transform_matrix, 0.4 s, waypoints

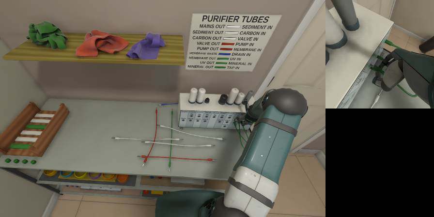R 615 -295 928, 35 44 -83, 4 -89 -46, 4, tips 19 33 106, 18 60 109, 6 45 62. Base. Head 2 48. Camera 19 176 1710, 67 2 -74, 4 -100 0
matrix: 0.936 0.035 0.350 0.615 -0.131 -0.888 0.440 -0.295 0.326 -0.458 -0.827 0.928; gripper: 0.004; thumb: 0.019 0.033 0.106; index: 0.018 0.060 0.109; middle: 0.006 0.045 0.062
base: 0.000 0.000 0.000
head: 0.036 0.839

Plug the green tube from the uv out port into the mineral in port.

matrix: 0.937 -0.004 0.348 0.607 -0.168 -0.881 0.442 -0.299 0.305 -0.472 -0.827 0.930; gripper: 0.011; thumb: 0.018 0.029 0.107; index: 0.017 0.065 0.107; middle: 0.006 0.044 0.070
